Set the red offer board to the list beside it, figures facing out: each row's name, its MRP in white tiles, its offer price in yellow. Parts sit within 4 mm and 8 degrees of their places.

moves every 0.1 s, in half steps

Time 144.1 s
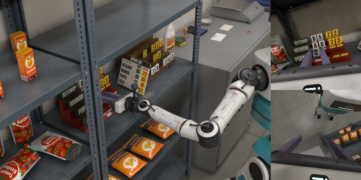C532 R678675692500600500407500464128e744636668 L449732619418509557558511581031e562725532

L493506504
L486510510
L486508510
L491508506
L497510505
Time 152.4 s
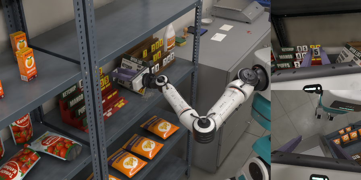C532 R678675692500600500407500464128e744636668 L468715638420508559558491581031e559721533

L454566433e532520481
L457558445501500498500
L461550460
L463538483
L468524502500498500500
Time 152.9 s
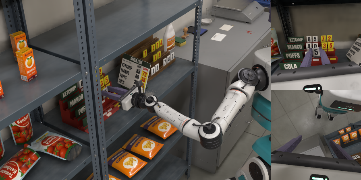C532 R678675692500600500407500464128e744636668 L456730625420509559558490580031e563725532

L481512507
hold
hold
L493502504502500500500
L485506508
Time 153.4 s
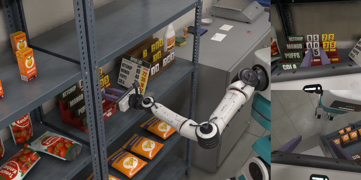C532 R678675692500600500407500464128e744636668 L453732626419509559558489581031e561727534

L485508508
L491508506
L497510505
L499514502
L497510497
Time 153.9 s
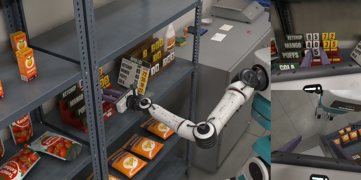C532 R678675692500600500407500464128e744636668 L451735628419508559558489581031e560729536

L497504495498500500500
L500506498491500506500
L503508503483500513500
L503510503486500510500
L500510502
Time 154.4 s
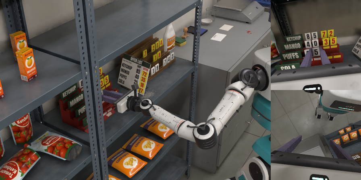C532 R678675692500600500407500464128e744636668 L452737628419508558558500581031e560730536

hold
hold
L500502500
hold
L500500500500500500510
L500500500500500500509
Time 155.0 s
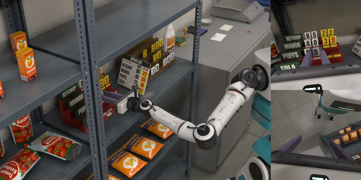C532 R678675692500600500407500464128e744636668 L452737628419508558558500581031e560731537

hold
hold
L502500501
L512496499
L524490498
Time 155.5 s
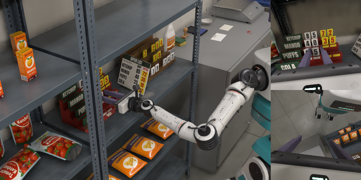C532 R678675692500600500407500464128e744636668 L453737628419508558558500581040e561731536

L533476514
L536462536e494490500
L542448553e485488506
L549438564e476482512
L552434565e469478518
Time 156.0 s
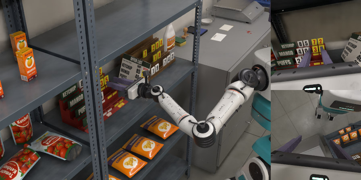C532 R678675692500600500407500464128e743636668 L465724640419508558558500581040e559727536

L552438567e463478526
L555442571e459478533
L558448574e453470543
L558458576e450464548
L559468580e447456559
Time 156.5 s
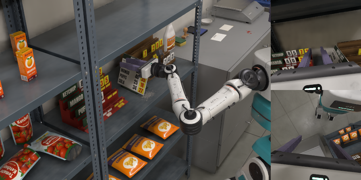C532 R678675692500600500407500464128e743636668 L481710660419508558558500581040e547720546

L560480584e445438570
L560488584e447418577
L563498585
L566506589
L563512585
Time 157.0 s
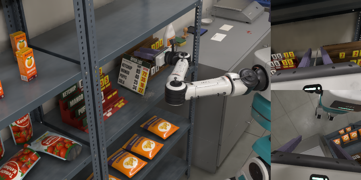C532 R678675692500600500407500464128e743636668 L499708684419508558558500581040e534700569

L560522584
L559534580
L556544576e503466617
L553554571
L552562567
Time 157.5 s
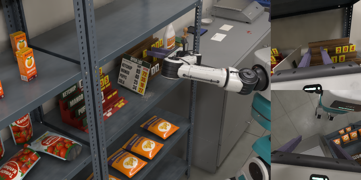C532 R678675692500600500407500464128e744636668 L515720705419508558558500581040e533690602

L550568566
L549566564
L543558557
L533548547
L512532538
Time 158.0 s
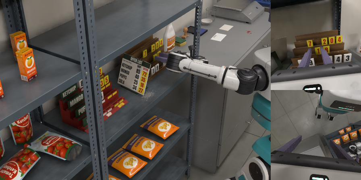C532 R678675692500600500407500464128e744636668 L526736721419508558558500581040e540696626

L491518531e512504522
L479508524
L480500518
L488500509
hold
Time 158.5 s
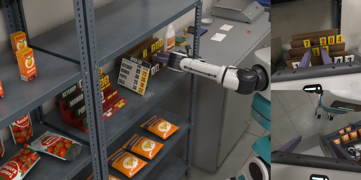C532 R678675692500600500407500464128e744636668 L522737725419508558558500581040e542697630

hold
hold
L500500500500500500480
hold
hold
hold
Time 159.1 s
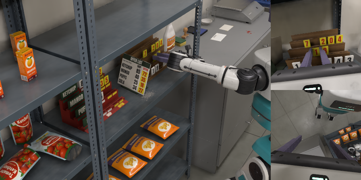C532 R678675692500600500407500464128e744636668 L522737725419508558558500581031e542697629

L498496500
L500480500
L501460498
L510462491
L518470481
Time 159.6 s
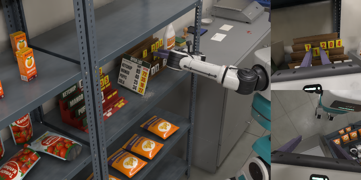C532 R678675692500600500407500464128e744636668 L523730724419508558559500581031e541694627

L514474472498500500500
L498470461
L476460446
L459450436e473476418
L451444430499500502500
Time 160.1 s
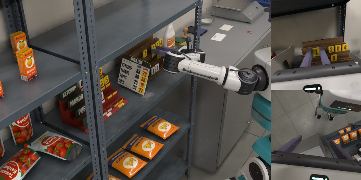C532 R678675692500600500407500464128e744636668 L518719710419509559559501581031e536689613

L450440426497500503500
L447440423
L447444423499498502500
L445450421497498503500
L442456418
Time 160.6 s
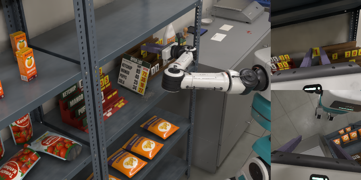C532 R678675692500600500407500464128e743636668 L503704688419509558558504581031e532693582

L441468414499500502500
L441480412499500502500
L439496412499500502500
L439512412497500503500e546574414
L441530414e553572423
